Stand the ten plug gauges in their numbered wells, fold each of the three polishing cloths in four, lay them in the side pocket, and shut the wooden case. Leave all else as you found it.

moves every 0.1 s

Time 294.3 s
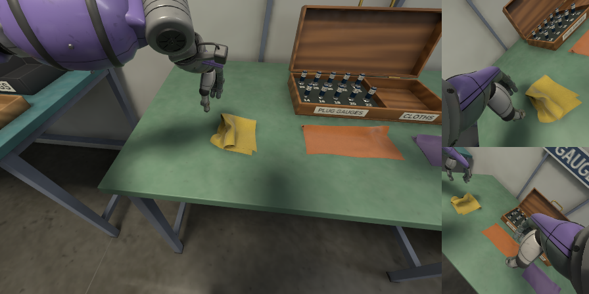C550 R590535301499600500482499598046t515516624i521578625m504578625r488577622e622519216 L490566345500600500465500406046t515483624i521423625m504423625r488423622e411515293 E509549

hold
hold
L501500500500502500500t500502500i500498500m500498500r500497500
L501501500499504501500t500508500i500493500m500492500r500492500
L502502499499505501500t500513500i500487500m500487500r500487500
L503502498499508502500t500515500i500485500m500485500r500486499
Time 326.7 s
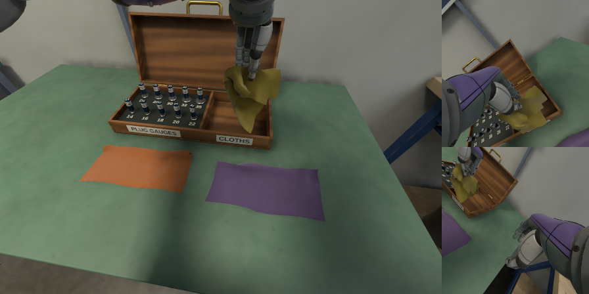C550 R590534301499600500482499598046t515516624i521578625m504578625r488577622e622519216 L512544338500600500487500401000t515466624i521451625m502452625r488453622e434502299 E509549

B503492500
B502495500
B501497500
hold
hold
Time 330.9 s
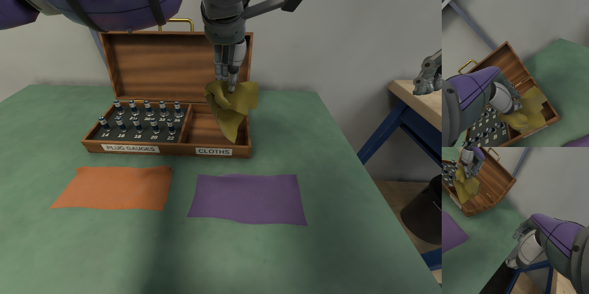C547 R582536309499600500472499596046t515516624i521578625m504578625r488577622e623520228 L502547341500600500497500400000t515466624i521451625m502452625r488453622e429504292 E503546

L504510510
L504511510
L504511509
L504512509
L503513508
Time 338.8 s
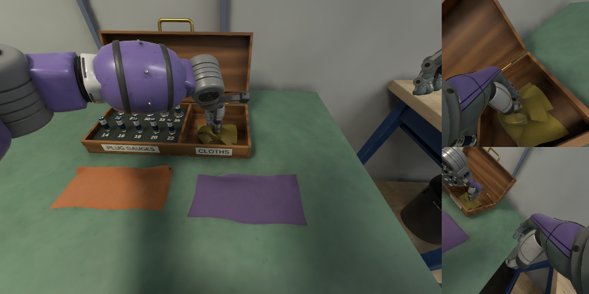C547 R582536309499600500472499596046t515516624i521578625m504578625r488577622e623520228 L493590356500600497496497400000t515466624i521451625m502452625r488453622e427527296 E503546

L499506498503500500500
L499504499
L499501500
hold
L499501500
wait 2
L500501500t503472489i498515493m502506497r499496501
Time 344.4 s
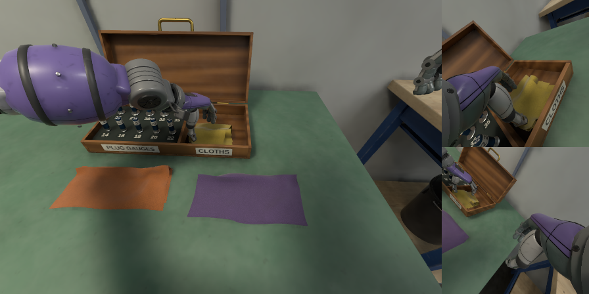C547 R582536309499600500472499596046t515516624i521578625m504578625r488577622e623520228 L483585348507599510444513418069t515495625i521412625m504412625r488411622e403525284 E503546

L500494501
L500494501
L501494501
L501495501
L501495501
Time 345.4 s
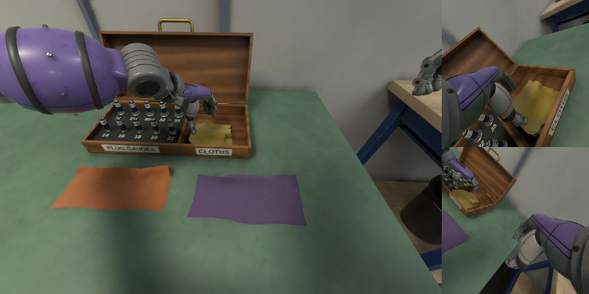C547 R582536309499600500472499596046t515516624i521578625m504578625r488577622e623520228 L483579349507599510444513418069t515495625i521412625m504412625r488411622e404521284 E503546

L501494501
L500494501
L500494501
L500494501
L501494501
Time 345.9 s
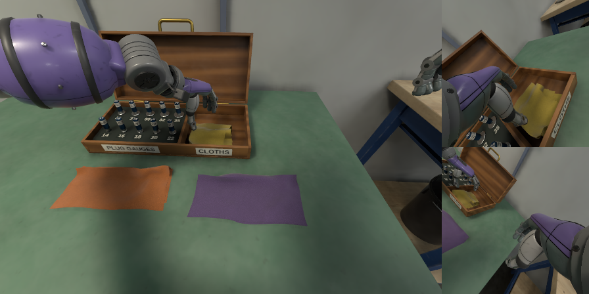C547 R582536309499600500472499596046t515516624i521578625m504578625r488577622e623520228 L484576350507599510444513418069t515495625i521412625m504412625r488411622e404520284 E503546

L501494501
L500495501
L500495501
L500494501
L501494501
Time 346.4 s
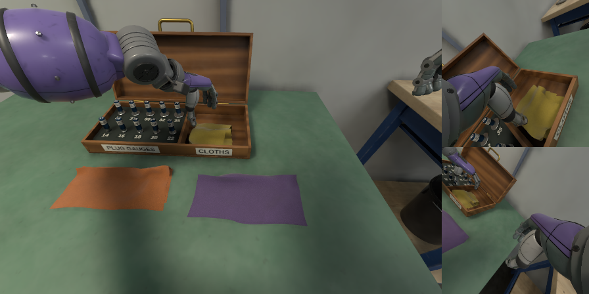C547 R582536309499600500472499596046t515516624i521578625m504578625r488577622e623520228 L484573351507599510444513418069t515495625i521412625m504412625r488411622e404519284 E503546

L501496501
hold
L500499500
hold
hold
L498499497499502501500t500501500i500501500m500501500r500501500
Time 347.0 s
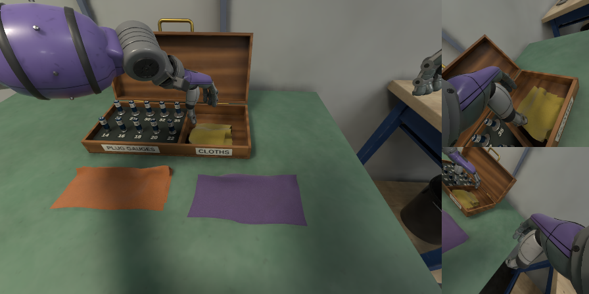C547 R582536309499600500472499596046t515516624i521578625m504578625r488577622e623520228 L484571351507599510444513418069t515495625i521412625m504412625r488411622e405519284 E503546

L496498494499504501500t500499500i500502500
L493497490499506501500t500491500i500506500m500503500
L491497486499508501500t500500499i500501500m500501500r500501500
L488496482498510502500t500492500i500504500m500503500
L486496478497512502500t500503500i500497500m500499500
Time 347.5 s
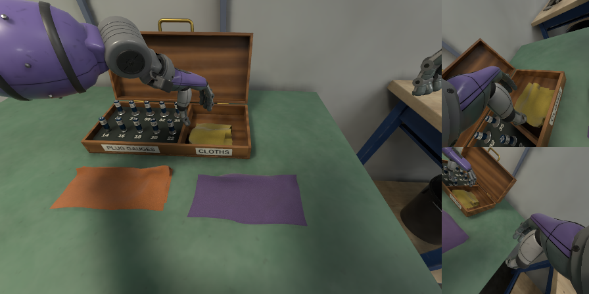C547 R582536309499600500472499596046t515516624i521578625m504578625r488577622e623520228 L480570344506600507434509426062t515492624i521416625m504414625r488412622e400518280 E503546

L482496475497514502500e483497484
L479497474497516503500e482500483
L475499475498516503500e480507481
L472502477498515502500e479509479
L471506479498515501500e481510479
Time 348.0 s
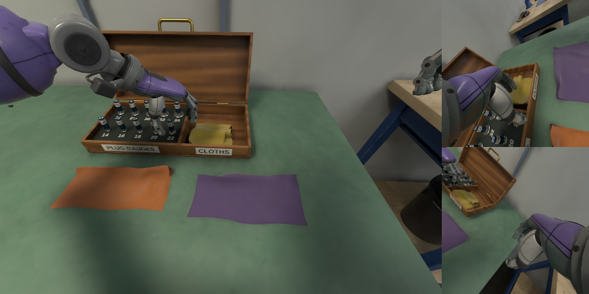C547 R582536309499600500472499596046t515516624i521578625m504578625r488577622e623520228 L470568332503600503417504444065t515493625i521413625m504413625r488413622e389520270 E503546

L470506480499515501500e483509479
L470507481499515501500e484509479
L470506481499515501500e486507481
L470507481499515502500
L470507481499514502500
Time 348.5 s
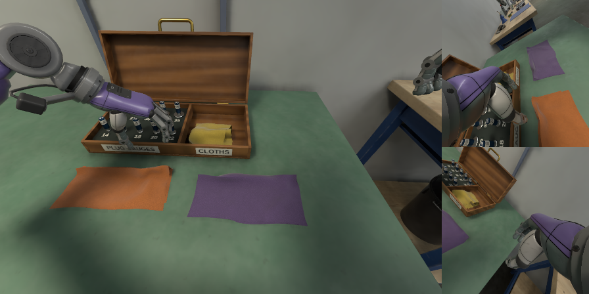C547 R582536309499600500472499596046t515516624i521578625m504578625r488577622e623520228 L454572321502600501405502469065t515493625i521413625m504413625r488413622e381524259 E503546

L470508481499514502500
L471509482499514502500
L471514484499513501500
L473519486499510501500
L479523489499508501500
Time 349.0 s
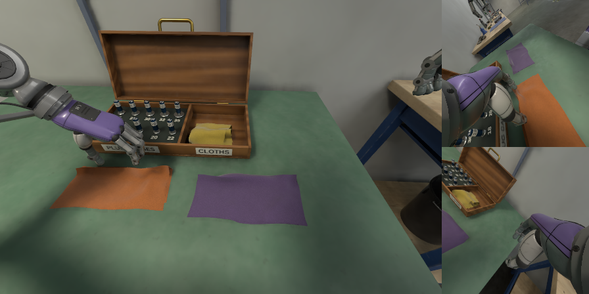C547 R582536309499600500472499596046t515516624i521578625m504578625r488577622e623520228 L438577311500600500400500494065t515493625i521413625m504413625r488413622e377528249 E503546

L484525493500506501500
L490524497500503500500
L494522498
L497518499
L499513499
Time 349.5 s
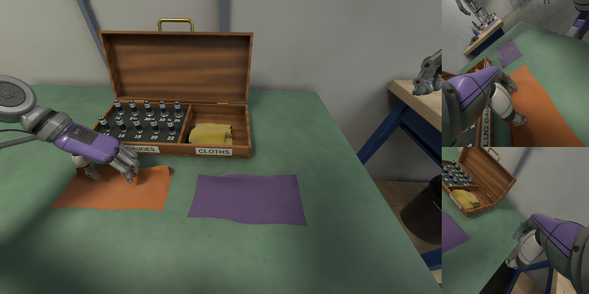C547 R582536309499600500472499596046t515516624i521578625m504578625r488577622e623520228 L432590308500600500400500501065t515493625i521413625m504413625r488413622e376531247 E503546

L500508500
hold
hold
L500500500
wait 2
L500501500
L500502500
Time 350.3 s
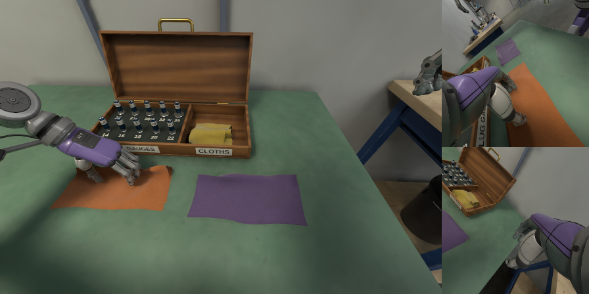C547 R582536309499600500472499596046t515516624i521578625m504578625r488577622e623520228 L432593308499600500400499501065t515493625i521413625m504413625r488413622e376532247 E503546

L500504500
L500504500
L500504500
L500503500
L500503500
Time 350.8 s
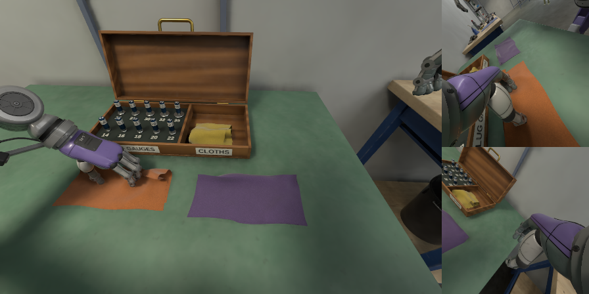C547 R582536309499600500472499596046t515516624i521578625m504578625r488577622e623520228 L432594308499600500400499501065t515493625i521413625m504413625r488413622e376532248 E503546

L500504500
hold
hold
Lt500496500i500505500m500505501r500505500
hold
L499504500i500505500r500505500
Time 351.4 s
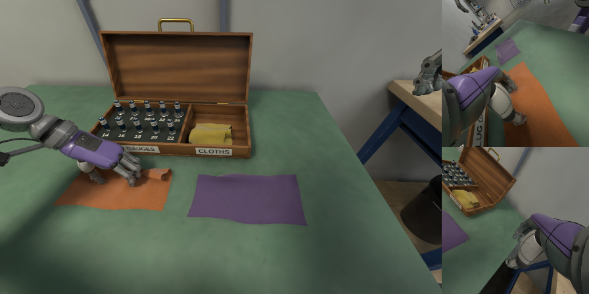C547 R582536309499600500472499596046t515516624i521578625m504578625r488577622e623520228 L432594308500600500400500501061t515492625i521417625m504416625r488416622e376532248 E503546

Lt500496500i500505500m500505500r500505500
Li500505500m500505500r500505500
Lt500496500i500505500m500505500r500505500
Lt500496500i500505500m500505500r500505500
Lt500496500i500505500m500505500r500505500
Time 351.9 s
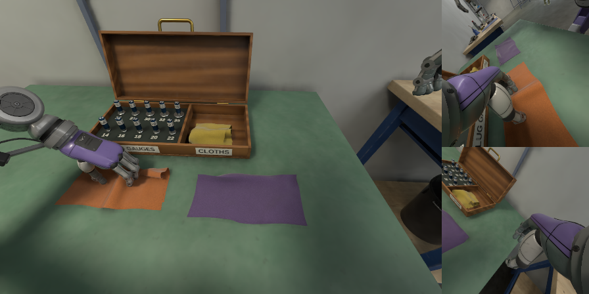C547 R582536309499600500472499596046t515516624i521578625m504578625r488577622e623520228 L432594308500600500400500501052t515488625i521422625m504422625r488424622e376532248 E503546

Lt500496500i500505500m500505500r500505500
Lt500495500i500505500m500504500r500505500
Lt500495500i500505500m500504500r500505500
L499503500t500495500i500505500m500504500r500505500
Lt500494500i500505500m500504500r500505500
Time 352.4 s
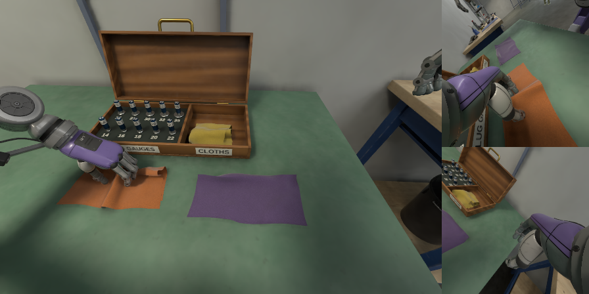C547 R582536309499600500472499596046t515516624i521578625m504578625r488577622e623520228 L432594308500600500400500501041t515484625i521427625m504429625r488431622e376532248 E503546

L499504500t500494500i500505500m500504500r500505500
Lt500494499i500505500m500504500r500505500
Lt500494499i500505500m500504500r500505500
Lt500494500i500504500m500504500r500505500
Li500504500m500504500r500505500
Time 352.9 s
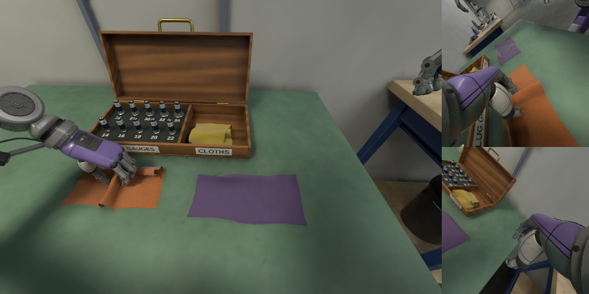C547 R582536309499600500472499596046t515516624i521578625m504578625r488577622e623520228 L432594308500600500400500501027t515476624i521434625m504435625r488439622e376532248 E503546

Lt500496500i500504500m500504500r500505500
L499504499t500494500i500504500m500504500r500505500
Lt500494500i500505500m500504500r500505500
Lt500494500i500505500m500504500r500505500
Lt500494500i500505500m500504500r500506500
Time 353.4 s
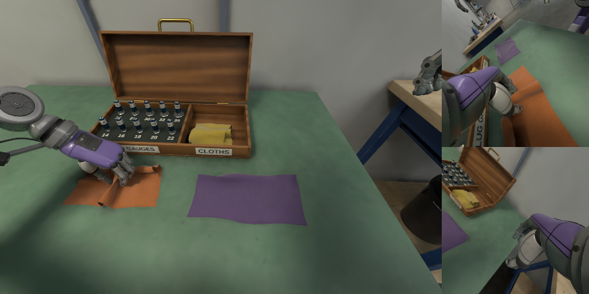C547 R582536309499600500472499596046t515516624i521578625m504578625r488577622e623520228 L432594308500600500400500501016t515471625i521439626m504441625r488446622e376532248 E503546

Lt500493500i500505500m500504500r500506500
L499503500t500493500i500506500m499504500r500505499
Lt501492499i500506500m499505500
L499504500t501492499i500507499m500505500
Lt501491499i500507499m500505500r500501500
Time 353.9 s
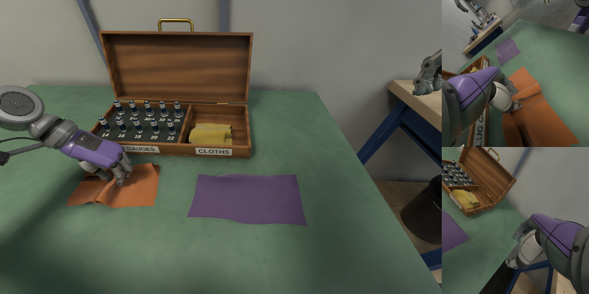C547 R582536309499600500472499596046t515516624i521578625m504578625r488577622e623520228 L432594308500600500400500501004t515465625i521445626m504447625r488453621e376532248 E503546

Lt500497499i500503499m500506500
Lt501490497i500506498m500502499
Lt502477492i499513495m501506497
Lt504467486i498519492m501508495
Lt504464483i498520491m501509495
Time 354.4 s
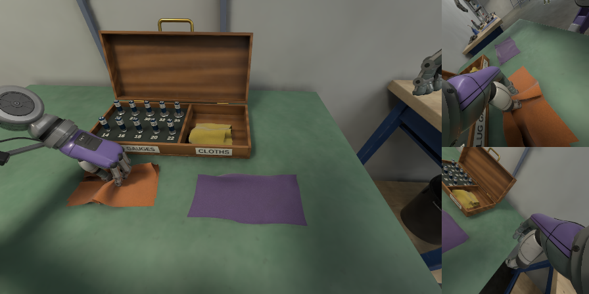C547 R582536309499600500472499596046t515516624i521578625m504578625r488577622e623520228 L432594308499600500400499501000t515463625i522447626m504450626r488453622e376532248 E503546

L500503499
Lm501510495
Li497520491
hold
Lt505464483
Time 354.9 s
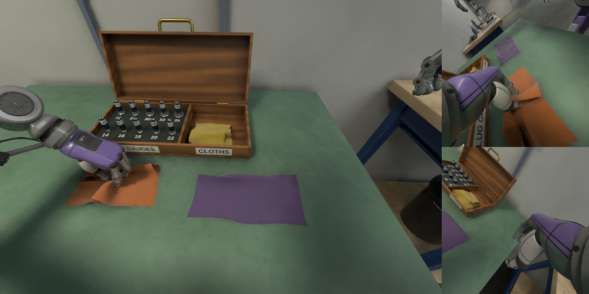C547 R582536309499600500472499596046t515516624i521578625m504578625r488577622e623520228 L432594308499600500400499501000t514463625i522448626m502451625r488453622e376532248 E503546

Li497521491
L500502500
L500501500500500501500i497521490m503510495
L500498500500500502500t505463483
L500494500500500502500
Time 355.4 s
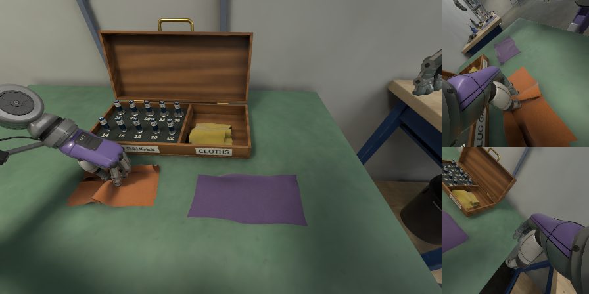C547 R582536309499600500472499596046t515516624i521578625m504578625r488577622e623520228 L432593308497600500400497501000t514462625i522448626m502451626r488453622e376532248 E503546

L501489500500500503500
L502486500500500504500
L503485500499501505500
L503483501500500506500
L504482500500500508500
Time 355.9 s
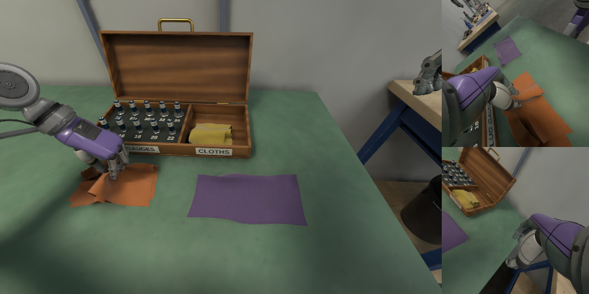C547 R582536309499600500472499596046t515516624i521578625m504578625r488577622e623520228 L433586308488599500401488501000t514462625i522447626m502450626r488453622e377530249 E503546

L505482500500500510500
L505483500500500510500
L506483500500500510500
L506483500500500511500
L507484500500500511500
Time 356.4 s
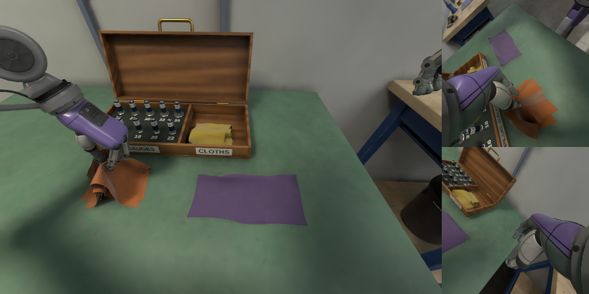C547 R582536309499600500472500596046t515516624i521578625m504578625r488577622e623520228 L435576308469595500405469501000t514462625i522447626m502450626r488453622e379526255 E503546

L507484500500500511500
L509484500500500511500e512487517
L510485500500500511500e512486517
L511485501500500510500e513486517
L512486501500500509500
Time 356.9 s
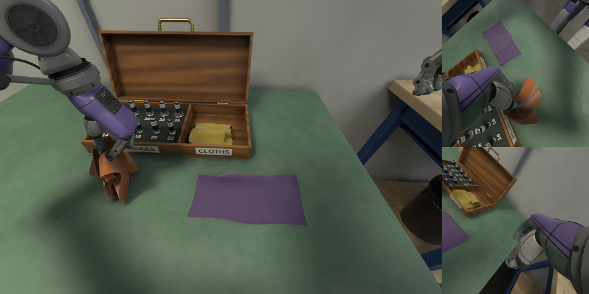C547 R582536309499600500472500596046t515516624i521578625m504578625r488577622e623520228 L439568308453588500412453501000t514462625i522447626m502450626r488453622e385520264 E503546

L513487501500500509500
L513488501500500509500
L513488501500500510500
L513489501500500509500
L514489502500500509500
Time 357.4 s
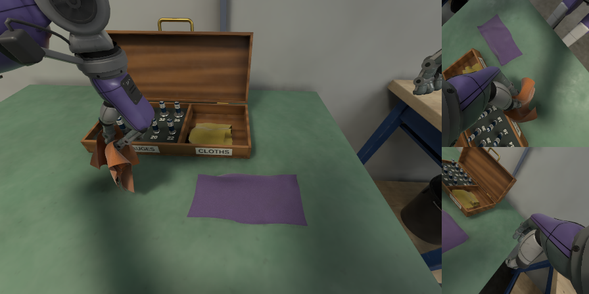C547 R582536309499600500472500596046t515516624i521578625m504578625r488577622e623520228 L446561309437578499422437501000t514462625i522447626m502450626r488453622e394513274 E503546

L513489502500500509500
L511491501501501508500
L508493500501500505500
L506495500500500504500
L504496501500500503500
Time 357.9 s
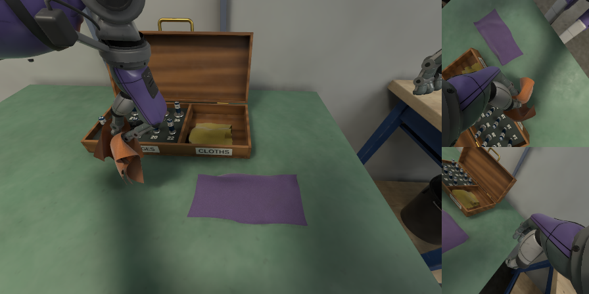C547 R582536309499600500472499596046t515516624i521578625m504578625r488577622e623520228 L450556310429570500430429501000t514462625i522447626m502450626r488453622e402509280 E503546

hold
L501499500
hold
hold
hold
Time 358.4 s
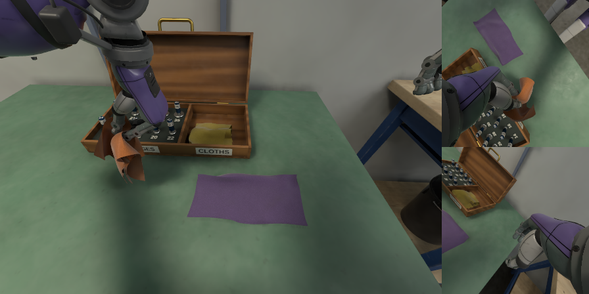C547 R582536309499600500472499596046t515516624i521578625m504578625r488577622e623520228 L451556310428570500430428500000t514462625i522447626m502450626r488453622e403508280 E503546

hold
hold
hold
hold
hold
hold
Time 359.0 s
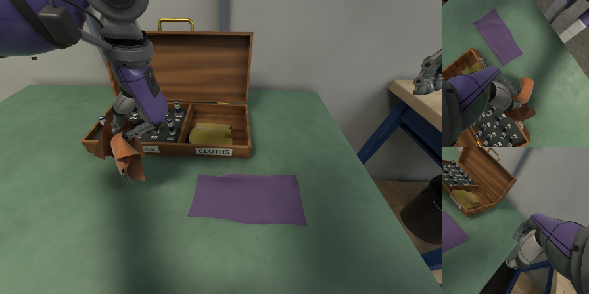C547 R582536309499600500472499596046t515516624i521578625m504578625r488577622e623520228 L451556310428570500430428500000t514462625i522447626m502450626r488453622e403508280 E503546

hold
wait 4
B507498500
B520494501
B533491501
B536490501
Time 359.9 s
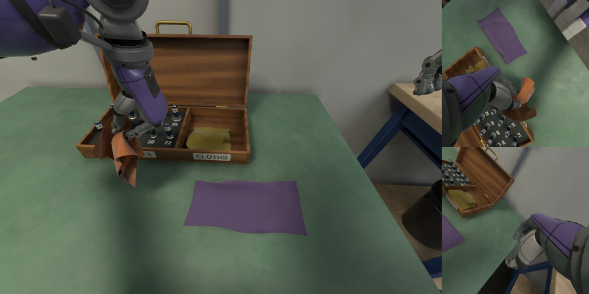C547 R582535309499600501472499596046t515516624i521578625m504578625r488577622e623520228 L451556310428570501430428500000t514462625i522447626m502450626r488453622e403509281 E503546

B529492501
B515496501
L499499496500500500500
hold
hold
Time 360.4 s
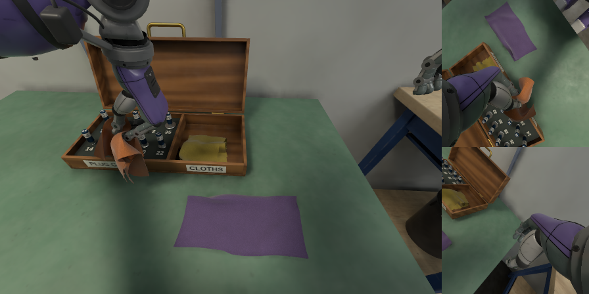C547 R582536309499600500472500596046t515516624i521578625m504578625r488577622e623520228 L451556310428570500430428501000t514462625i522447626m502450626r488453622e403509280 E503546

hold
hold
hold
hold
hold
